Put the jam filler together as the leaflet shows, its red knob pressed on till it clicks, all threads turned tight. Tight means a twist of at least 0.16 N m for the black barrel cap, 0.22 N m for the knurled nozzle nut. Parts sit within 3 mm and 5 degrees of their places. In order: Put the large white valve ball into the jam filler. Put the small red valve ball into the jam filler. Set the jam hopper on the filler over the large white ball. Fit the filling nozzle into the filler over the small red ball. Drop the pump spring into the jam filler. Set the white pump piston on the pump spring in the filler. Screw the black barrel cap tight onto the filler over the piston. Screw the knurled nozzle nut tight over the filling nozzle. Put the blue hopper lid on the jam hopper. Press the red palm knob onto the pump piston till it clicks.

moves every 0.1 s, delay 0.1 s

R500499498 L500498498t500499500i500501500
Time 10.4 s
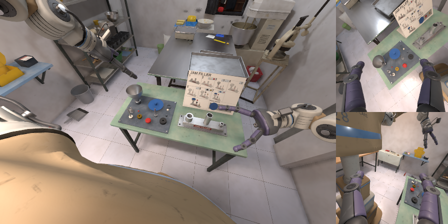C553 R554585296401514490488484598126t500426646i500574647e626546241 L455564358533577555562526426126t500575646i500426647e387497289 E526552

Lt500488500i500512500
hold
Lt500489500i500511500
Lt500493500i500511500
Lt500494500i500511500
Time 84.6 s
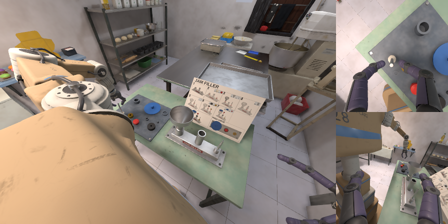C547 R580587263408514537535484592126t500426646i500574647e617555184 L413639391490595529595500533029t500523646i500477646e404540328 E554547

L500518498t500499500i500502500
L500508498t500495499i500507498
Lt500499500i500501500
Lt500495499i500507498
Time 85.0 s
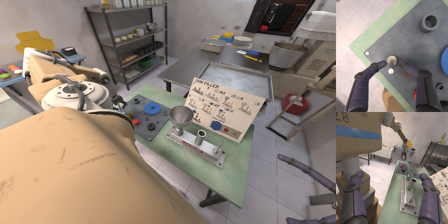C547 R580587262408514537535484592126t500426646i500574647e617555184 L413645390490595530595500533021t500519645i500482645e406541330 E554547

Lt500502501i500497502
Lt500497501i500502501
Li500501502
Lt500496500i500504500
Lt500495500i500505500
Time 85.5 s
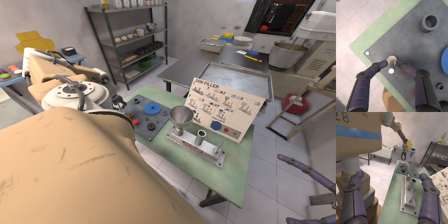C547 R580587262408514537535484592126t500426646i500574647e617555184 L413645390490595530595500532016t500516646i500484647e406541330 E554547

Lt500495500i500505500
Lt500496500i500505500
Lt500495500i500505500
Lt500499499i500502499
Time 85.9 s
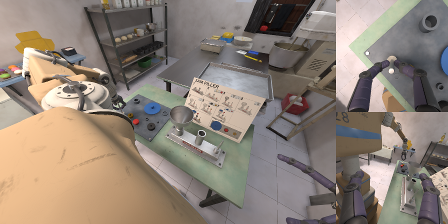C547 R580587262408514537535484592126t500426646i500574647e617555184 L413645390490595530595500533007t500512646i500488647e406541330 E554547

Lt500495497i500508496
Lt500490495i500515492
L500499499t500487494i500519491
hold
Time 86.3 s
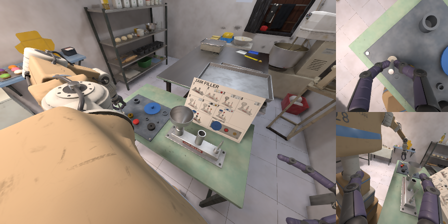C547 R580587262408514537535484592126t500426646i500574647e617555184 L413645390490595530595500533004t500511645i500490646e406541330 E554547

Li500517492
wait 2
L500485499500502500500
L502471498500505500500e491495489
L505459497501511500500e487491482
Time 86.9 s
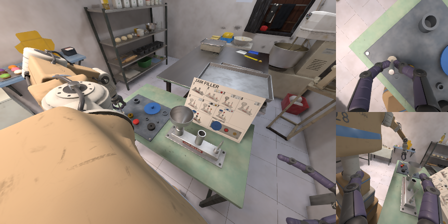C547 R580587262408514537535484592126t500426646i500574647e617555184 L413641390490595530595500531004t500511645i500490646e404540327 E554547

L511453498503516500500e487488481
L524455498504518501500e491490486
L538462498505518501500e497495495
L550476498505517500500
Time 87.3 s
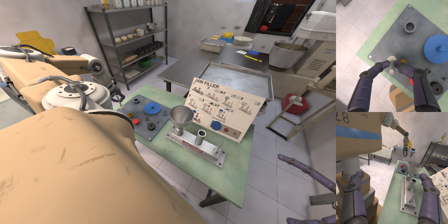C547 R580587263408514537535484592126t500426646i500574647e617555185 L422623390497593536600500508004t500511645i500490646e400536321 E554547

L557486497505517499500
L561491496505517499500
L560493496505516499500
L562493496505517498500
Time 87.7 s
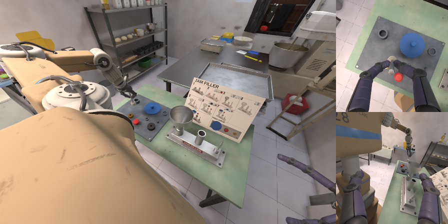C547 R580587263408514537535484592126t500426646i500574647e617555184 L446617390507590542598500482004t500511645i500490646e404536327 E554547

L562493495505517497500
L560492494505517497500
L560491493505518497500
L561489491504519498500
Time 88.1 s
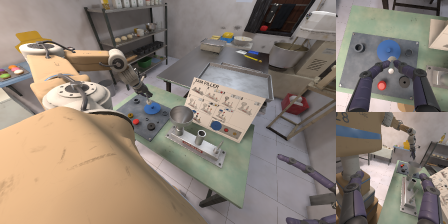C547 R579587262408514537535484592126t500426646i500574647e617555184 L473615389521587545591500458004t500511645i500490646e412538337 E554547

L560487490503519498500
L559484489502519497500
L557482486502520498500
L554478482501519499500
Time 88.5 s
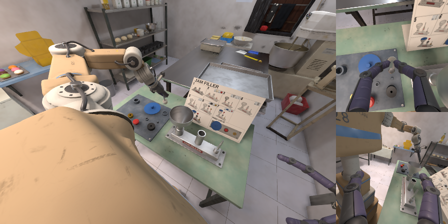C547 R579587262408514537535484592126t500426646i500574647e617555184 L500609385536584540575499434004t500511645i500490646e424541346 E554547

L551474479499518500500e537498519
L547472474498517501500e540493517
Re499500503 L545469468498517503500e543490515
L539469463498517504500e544486511
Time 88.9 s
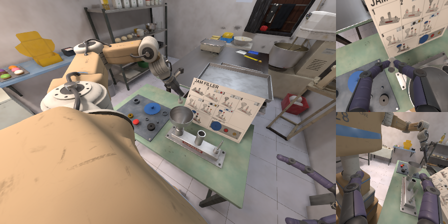C547 R579588262408514537535484592126t500426646i500574647e617555184 L523599375545585528554499416004t500511645i500490646e441539353 E554547

L535468458498516505500e544475507
L530469453497515506500e543465502
L527471451497515506500e540461497
L524475451498515506500e537460492
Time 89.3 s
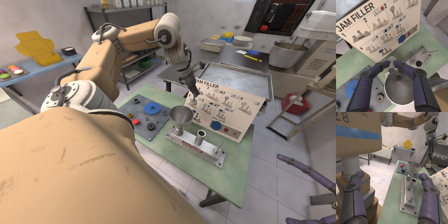C547 R579587262408514537535484592126t500426646i500574647e616555184 L537586357543589514533499405004t500511645i500490646e458525354 E554547

L522481452498514506500e536461488
L518493458499512505500e532470487
L513507465499511504500e527486491
L506524473499510504500e523503497
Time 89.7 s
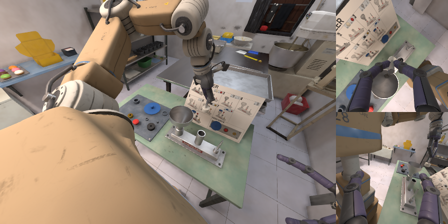C547 R579587262408514537535484592126t500426646i500574647e616555184 L546581338537593505514500401004t500511645i500490646e471512350 E554547

L500538481499509504500e518516503
L496545488499508503500e514523505
L494546493499507502500e510524505
L495539496e506523505
